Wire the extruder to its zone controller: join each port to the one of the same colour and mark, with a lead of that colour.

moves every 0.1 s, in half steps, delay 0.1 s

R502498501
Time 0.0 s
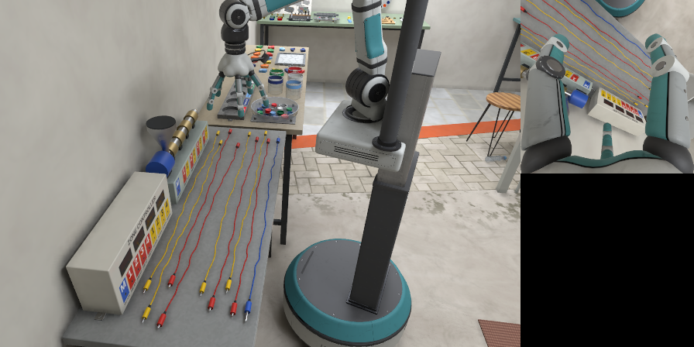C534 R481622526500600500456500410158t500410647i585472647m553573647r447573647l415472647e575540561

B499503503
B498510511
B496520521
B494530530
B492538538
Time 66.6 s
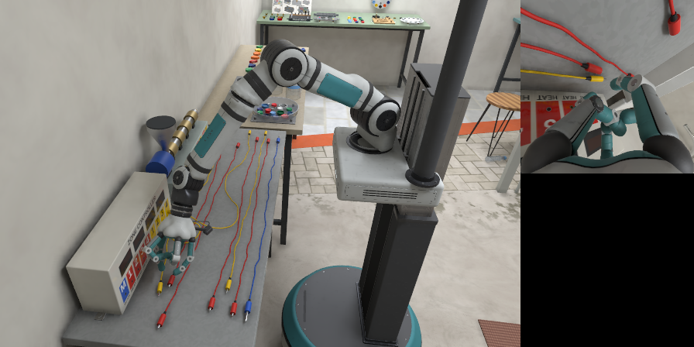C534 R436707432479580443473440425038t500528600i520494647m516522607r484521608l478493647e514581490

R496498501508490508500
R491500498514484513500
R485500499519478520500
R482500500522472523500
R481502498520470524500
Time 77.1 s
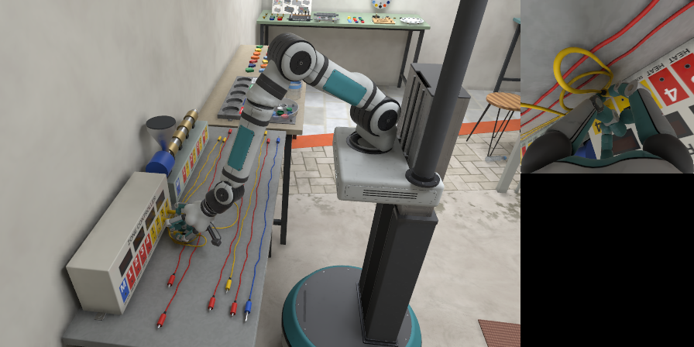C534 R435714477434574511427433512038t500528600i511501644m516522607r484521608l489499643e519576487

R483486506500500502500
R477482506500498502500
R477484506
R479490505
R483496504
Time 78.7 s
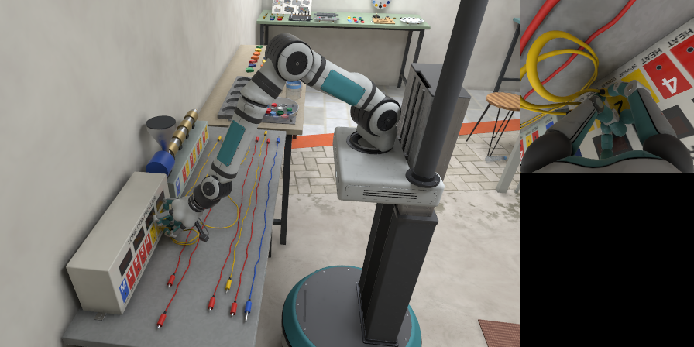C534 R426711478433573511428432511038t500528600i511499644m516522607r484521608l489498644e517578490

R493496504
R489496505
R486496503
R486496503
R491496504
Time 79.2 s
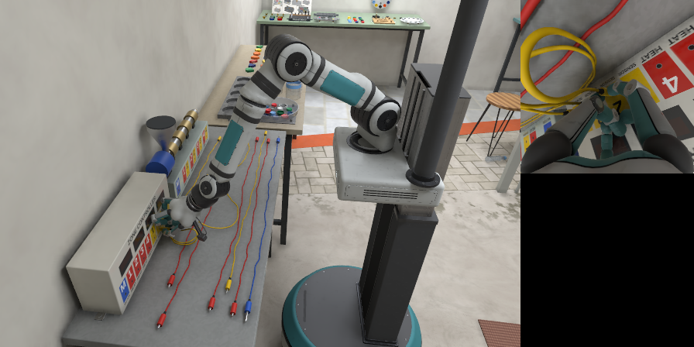C534 R424711478433573511427432511038t500528600i511497644m516522607r484521608l489496644e517578490

hold
R493496504
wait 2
Ri510497500l490497500
hold
Rl490497500
Ri510497499l490497499
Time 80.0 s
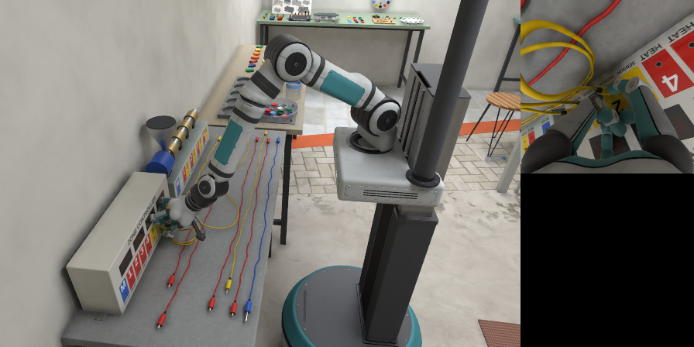C534 R423710478432573511428431511038t500528600i517495643m516521607r484521608l483494643e516578490

Ri508498499l490497499
Ri505499499l490497498
Ri502499500l487496502
Rl484495505
Ri499500500l487495506
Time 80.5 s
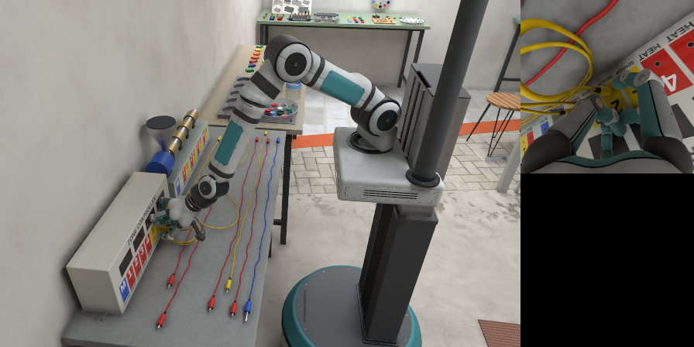C534 R423710478432572511428431511038t500528600i525493643m516521607r484521608l478493639e517578490

Rl493496505
Rl500496504
Rl506496503
Rl509496502
R505504503l508495502
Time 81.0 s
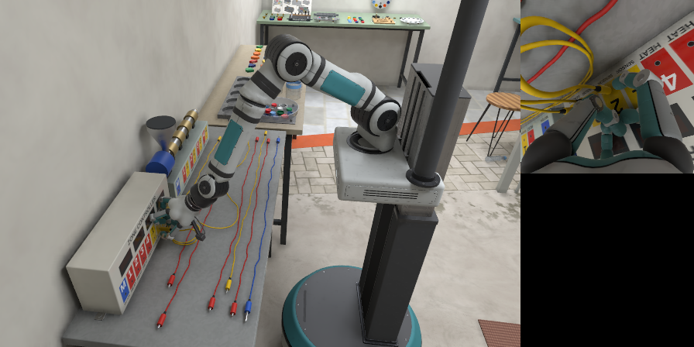C534 R423710478432573512428431510038t500528600i524493643m516521607r484521608l477492643e517578490

R513504501496498501500l504496501
R522502499499496502500l496499500
R530498497499498504500l489503499
R526498496499498504500i499500502l492504500
R518500498i498500503l496502502
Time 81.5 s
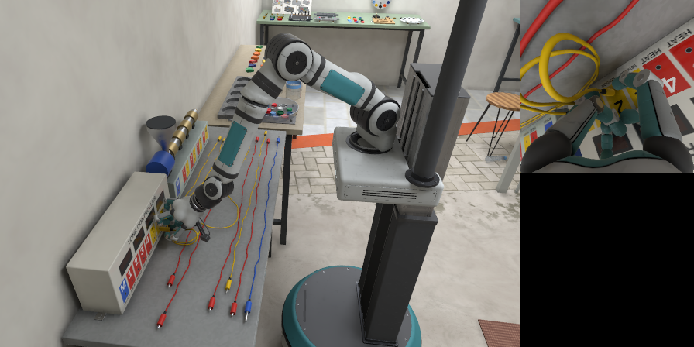C534 R428711478430571509429430510039t500528600i524493643m516522607r484521608l480491643e518577489

Rl500501503
Ri498501502
hold
Rl501500501
Ri490503500l510503500
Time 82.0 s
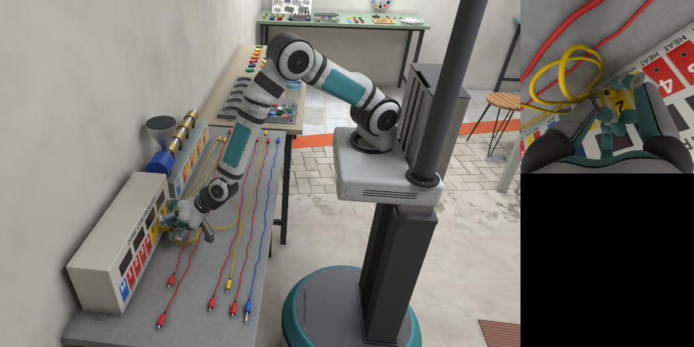C534 R429711477430571509430430509038t500528600i522493646m516522607r484521608l478493646e518577489

hold
Ri490503500l510503500
Ri489503498l511504498
Ri490503497l509503498
Rl509503497
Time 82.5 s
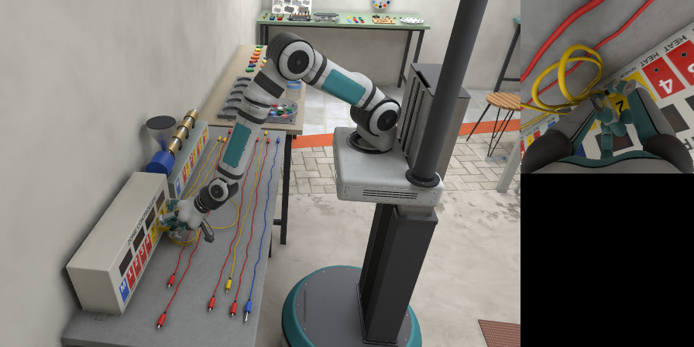C534 R429711477430571509430430510039t500528600i512496647m516522607r484521608l489496647e518577489

Ri489503495l513504494
Ri484504492l517504490
Ri483504491l519505487
Ri480503488l520504486
Ri479503486l521503486
hold
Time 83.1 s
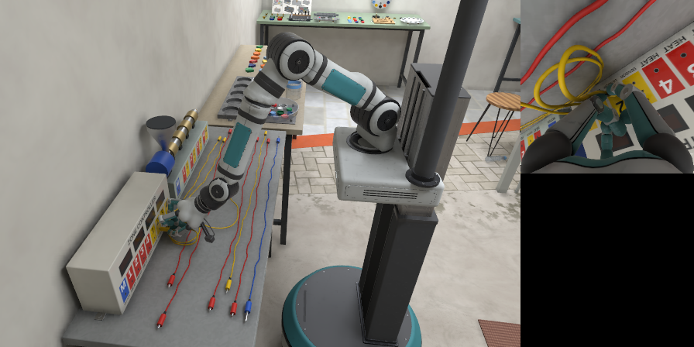C534 R429711477430571509430430509039t500528600i509499647m516522607r484521608l492499647e518577489

hold
R495496503500500502500
R491494504
R483494506
R477494506
R472494505i493503496l505503496
R470494505i489508492l508508493
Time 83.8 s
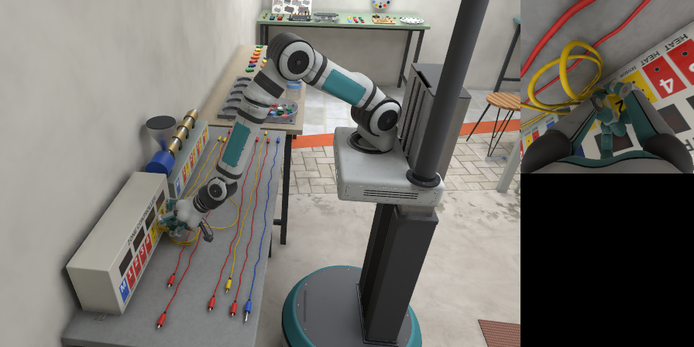C534 R428711478430571509429430509038t500528600i509493648m516522607r484521608l492493647e517577490

R470494505i487514489l511515490
R470494505l515521486
Rl514520487
Rl513520488
R474492504
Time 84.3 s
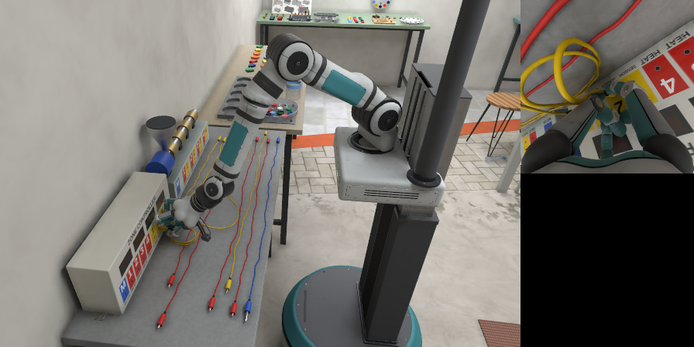C534 R426711478431572509429431509039t500528600i509496646m516522607r484521608l491496645e517578490

hold
hold
R480492503
R486492503
R496492501
R504492501
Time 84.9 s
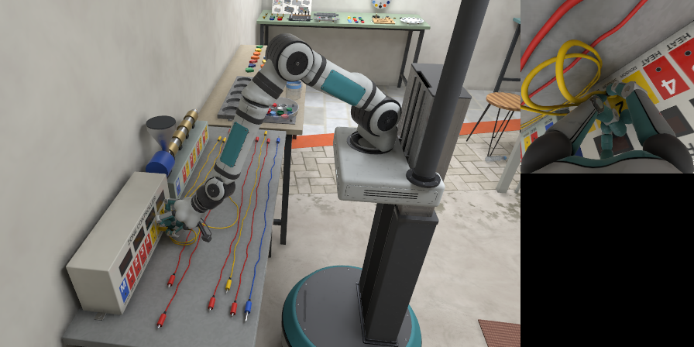C534 R427711478431572509429430509039t500528600i510499645m516522607r484521608l491501645e517577490

R508492500l506497499
R506492499i487507490l509489499
Ri487507490l511487499
R504498501i490507491l515488496
Rl516490493
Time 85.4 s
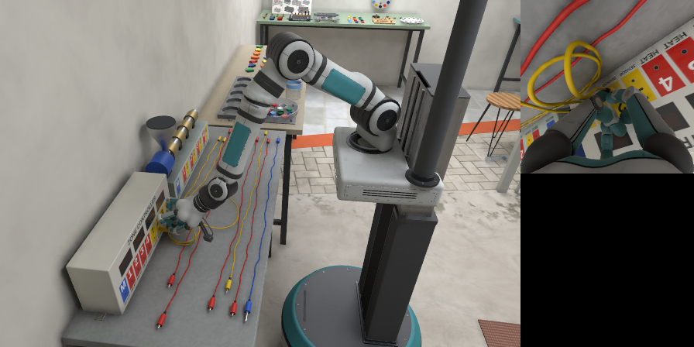C534 R428710478429570509430429510039t500528600i499509637m516522607r484521608l495498646e518576489

Rl515491491
Rl510492493
Rl505493496
Rl502495497
R502498501500500500500l501497497
Rl501499497
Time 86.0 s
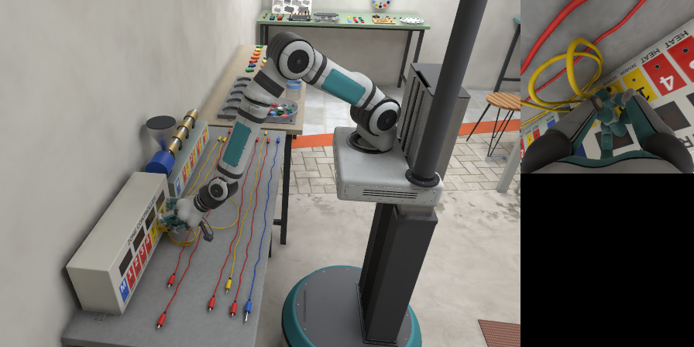C534 R428710478429570510431429509039t500528600i497510635m516522608r484521608l496496644e518576489

Rl502502497
Rl501506499
Rl501509501
Rl505510499
Ri511486511l489500504
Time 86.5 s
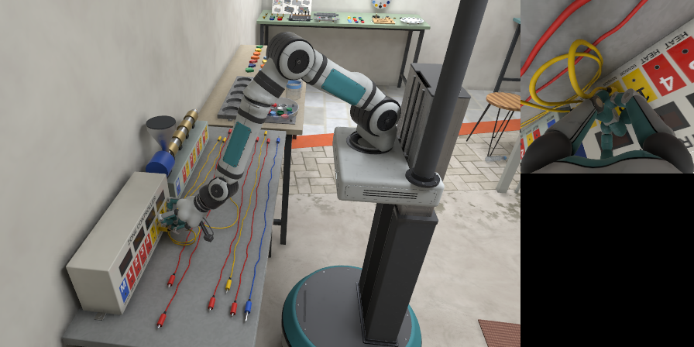C534 R428710478429570510430429509038t500528600i497511634m516522607r484521608l495500644e518576489

Ri511485509l491496501
Ri511486508l491495501
Ri511492504l491495501
Ri511490504l493496501
Ri512488505
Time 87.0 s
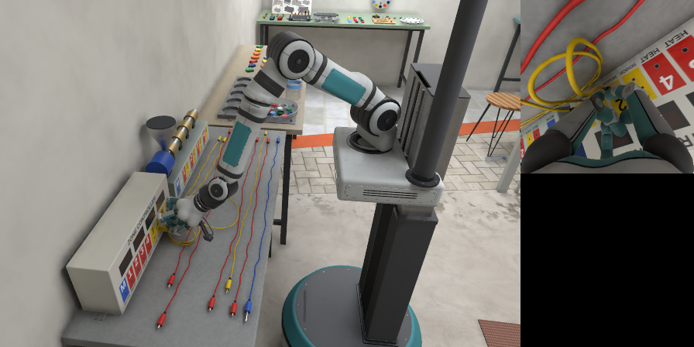C534 R428710478429570510431429509039t500528600i506500641m516522607r484521608l484496646e518576489

Ri514485506
Ri517485508
Ri509499504
Ri501506501
Ri496508498
